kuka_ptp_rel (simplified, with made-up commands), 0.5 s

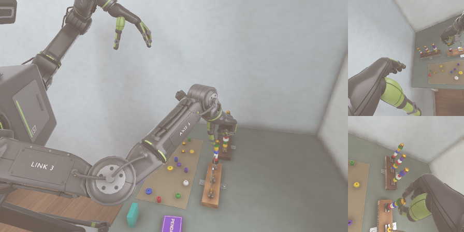R joints 71 19 -48 66 54 -74 3, 660 -110 145, 1 0 -100, 87 50 1, 11, tips 15 28 124, 17 64 126, 7 44 77, -10 40 69, -21 39 62. L joints 137 39 -89 101 -81 96 -117, 425 142 438, 0 0 -100, -100 0 0, 96, tips 15 12 123, 21 -106 124, 4 -106 125, -13 -107 122, -28 -104 102. Torso joints 372. Base. Camera 393 -632 544, 19 86 -47, 97 -24 -4

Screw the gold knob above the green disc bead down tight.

R: GRIP(0.0)
R: SET_thumb({thumb_x -4.7, thumb_y 10.4, thumb_z 0.2})
R: SET_index({index_x 4.7, index_y -11.1, index_z -0.8})
